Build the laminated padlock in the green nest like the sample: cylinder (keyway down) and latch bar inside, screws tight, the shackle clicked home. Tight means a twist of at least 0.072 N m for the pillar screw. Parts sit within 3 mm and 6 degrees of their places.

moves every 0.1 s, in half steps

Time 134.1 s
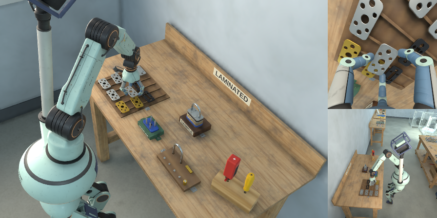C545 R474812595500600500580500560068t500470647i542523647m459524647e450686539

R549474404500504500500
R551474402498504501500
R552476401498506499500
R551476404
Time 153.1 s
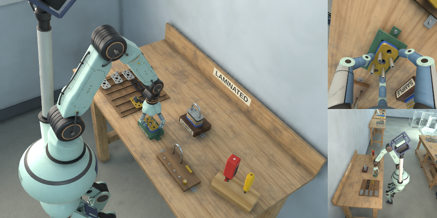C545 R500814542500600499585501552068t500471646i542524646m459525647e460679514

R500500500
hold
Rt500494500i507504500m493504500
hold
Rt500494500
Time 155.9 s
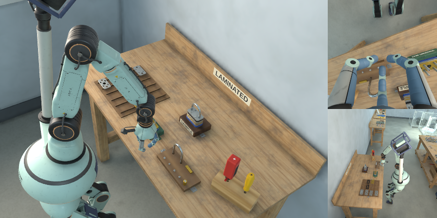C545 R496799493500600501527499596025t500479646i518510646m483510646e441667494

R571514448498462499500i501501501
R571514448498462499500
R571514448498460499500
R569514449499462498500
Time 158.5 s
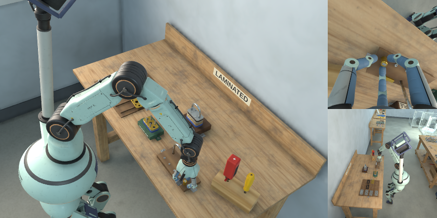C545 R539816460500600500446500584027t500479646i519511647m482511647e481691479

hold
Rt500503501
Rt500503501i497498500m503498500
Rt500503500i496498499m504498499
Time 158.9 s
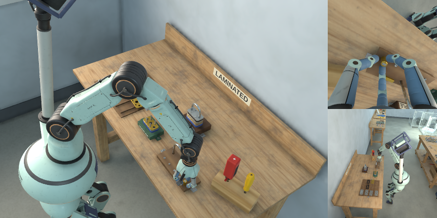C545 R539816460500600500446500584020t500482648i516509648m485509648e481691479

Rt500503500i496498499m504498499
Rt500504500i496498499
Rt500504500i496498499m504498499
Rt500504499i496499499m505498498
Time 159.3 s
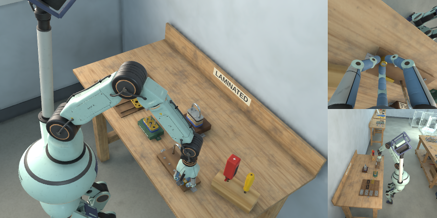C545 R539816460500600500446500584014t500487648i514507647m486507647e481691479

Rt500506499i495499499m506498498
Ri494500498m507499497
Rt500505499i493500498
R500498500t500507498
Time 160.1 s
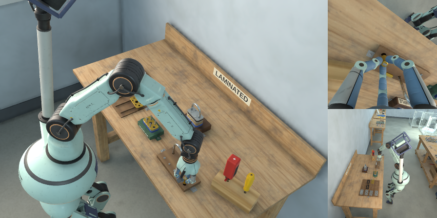C545 R539811461500600500446500584011t500492648i513510648m487509647e478688480

R496458509
R492454517
R485454529
R478454543
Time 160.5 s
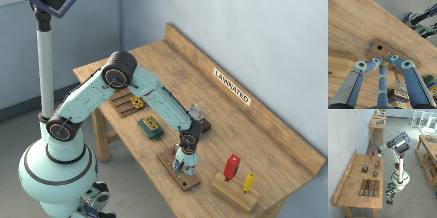C545 R537800465501600500446500584011t500492648i513510648m487509647e472683483

R469460562
R461470579
R456480590
R451486598
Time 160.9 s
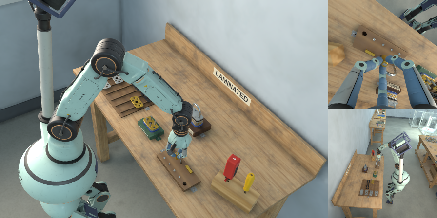C545 R528794483501600500446501584011t500492648i513510648m487509647e463676490

R448488601
R448490601
R450490600
R452490600
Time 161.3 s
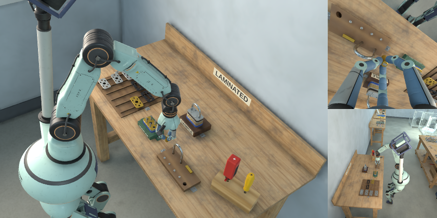C545 R518792505501600499446501584011t500492648i513510648m487509647e453672496

R450488600
R450490600
R450494600
R454500593
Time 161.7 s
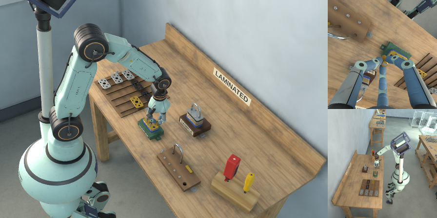C545 R507790527501600499446501584011t500492648i513510648m487509647e447670501

R461516581
R468532566
R479544545
R487550528
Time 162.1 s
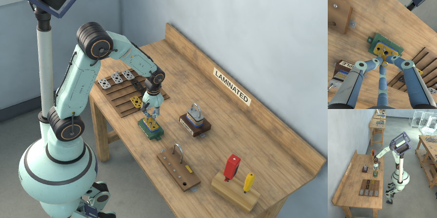C545 R501798539501600499446501584011t500492648i513510648m487509647e449672506

R493548514
R498540507
R501524502
hold
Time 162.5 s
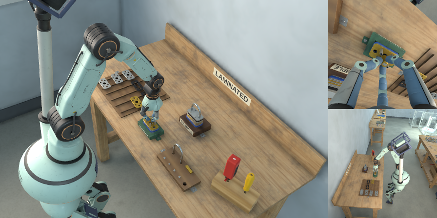C545 R501805541500600500446500584011t500492648i513510648m487509647e454675510

hold
hold
hold
R500500500501500502500
R499502498
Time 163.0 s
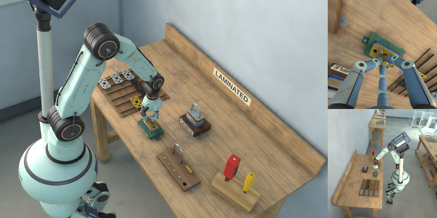C545 R501805541500600500446500584011t500492648i513510648m487509647e454675510

R499504498499500502500
R500506500499498502500
R501508502501498502500
R500506500
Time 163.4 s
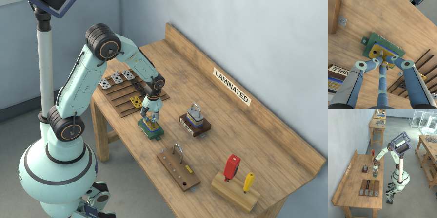C545 R501806541498600500445499584011t500492648i513510648m487509647e456676511

R500504500
hold
hold
hold
R500508500
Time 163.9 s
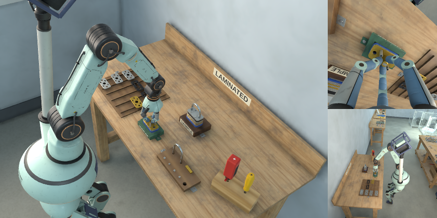C545 R501807541498600500445499584011t500492648i513510648m487509647e456676511

R500516500
R502520499
R500518500
R500512500
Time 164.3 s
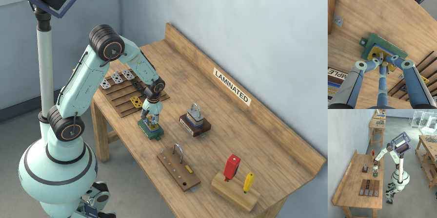C545 R501810541498600500445499584011t500492648i513510648m487509647e459678512

hold
Rt500499499i496498499m505498498
Rt500498499
Rt500497500i502501500m497501500
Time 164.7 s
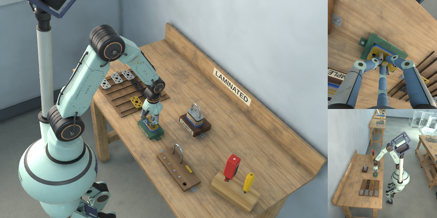C545 R501811541498600500445499584012t500491647i513510648m487509647e459678512

Rt500497500i503502500
Rt500497500m498503500
Rt500497499i505504501m497504500
Rt500497499i505504502m497504501
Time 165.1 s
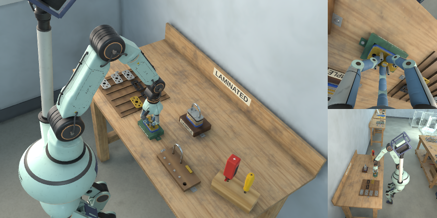C545 R501811541498600500445499584017t500487647i515511647m485510647e459678512

Rt500497499i505504502m495505502
Rt500497499i505504502m494504502
Rt500496500i506504502m494503502
Rt500495500m493502502
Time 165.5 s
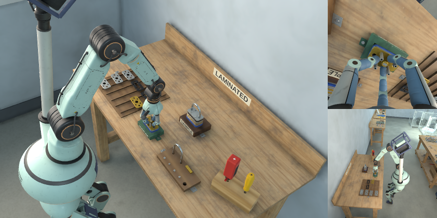C545 R501811541498600500445499584024t500483646i517513648m482513648e459678512

hold
hold
hold
hold
R500484500
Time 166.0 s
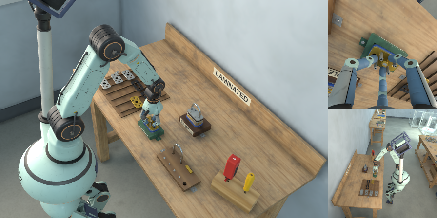C545 R501810541498600500445499584030t500480646i519514648m480513648e459678512

R498464501500502500500
R489454511500508500500t500493501i505502501m496502500
R478456525500514500500m497502500
R467470538498522501500t500493501i504502500m497502500
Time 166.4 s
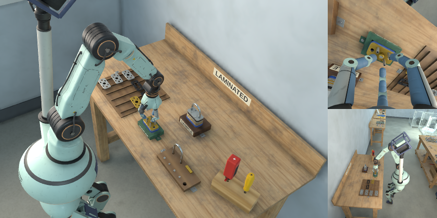C545 R499802543499600500450499587040t500475647i524516650m475516649e452674510

R457486549498528501500t500494500i503501499m497502499
R453500556500532500500t500495500i503500499m497501499
R447506559500534500500t500495499i503500499m497501499
R446510562501536502500t500495500i503500499m496502500
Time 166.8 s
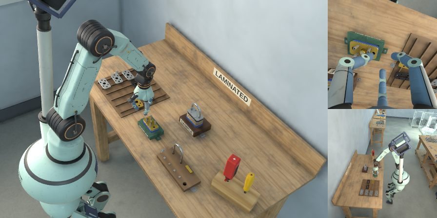C545 R489801555499600499471500596049t500468647i527517649m472517648e449673513

R446510562501536502500t500494500i503501499m495502500
R446510562500536500500i504502500m495502500
R446510562500536500500i504502500m495502500
R446510562502538501500i504502500m496502500
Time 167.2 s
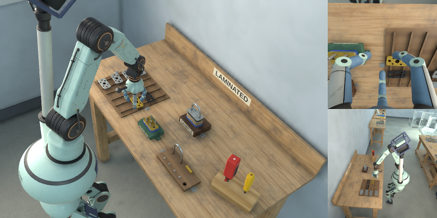C545 R477803569499600499497501600059t500463647i531518648m466519648e447675520

R446512562502538501500i504502500m496503500
R446510560500536500500i504502500m496503500
R446510562500536500500i504502500m496503500
R446510562501536502500i504502500m496502500
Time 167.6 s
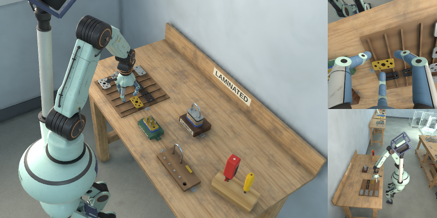C545 R466805582499600499525501597066t500462647i535520648m462522648e445678528

R446510562501536502500i504502500m496502500
R448510561502536499500i504502500m496502500
R446510562502536499500i504502499m496502499
R446510560500536500500i504502499
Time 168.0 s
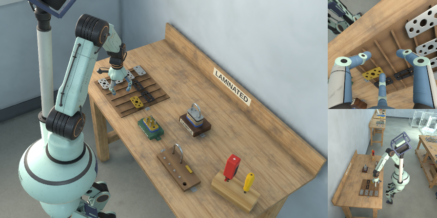C545 R454807596500600500550500587072t500462647i540523648m458525648e441681537

R446510560501536502500i504503499m497502499
R448510561502536501500i504503500m496502499
R448510561500536500500i505503499m496502499
R449512557500534500500i505503499m496502499
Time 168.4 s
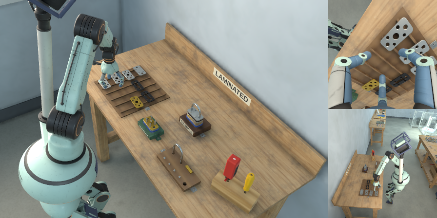C545 R443810609500600499571501570079t500462647i544526647m454527647e437687547

R452516554502530499500
R462520543502526499500m499501500
R471522532501520502500
R486514518
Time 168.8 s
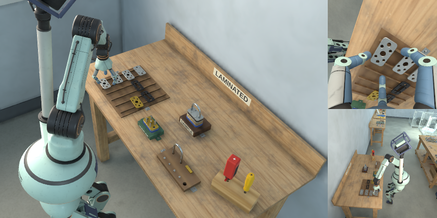C545 R434814619500600499584501555084t500462647i548528647m451528647e433693554

R495506505502502499500i501500500
hold
hold
hold
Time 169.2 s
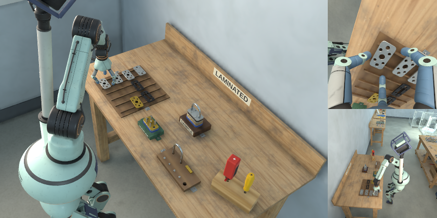C545 R434814620500600500584500554084t500462647i548528647m452528647e433693555

R500514500
R499528498
R499532498
R500524500
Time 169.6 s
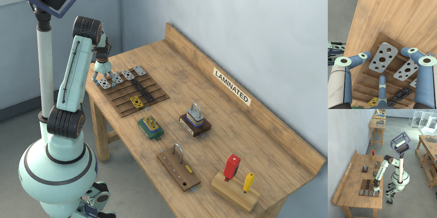C545 R434818620500600500584500554084t500462647i548528647m452528647e433695557

R500514500
hold
hold
hold
Rt500506500i493496500m507496500
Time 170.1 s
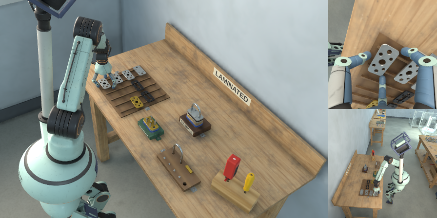C545 R434821620500600500584500554084t500462647i548528647m452528647e433696558

hold
Rt500506500
Rt500505500i496498500m504498500
hold
Rt500505500i496498500m503498500
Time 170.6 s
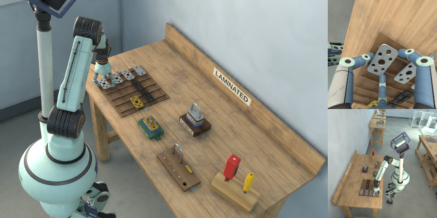C545 R434821620500600500584500554070t500470647i542524647m458525647e433696558

Rt500507499i495498500m504497500
Rt500508498i494497500m505495500
Rt500509497i494496499
Ri495494499m505494499
Ri496493499
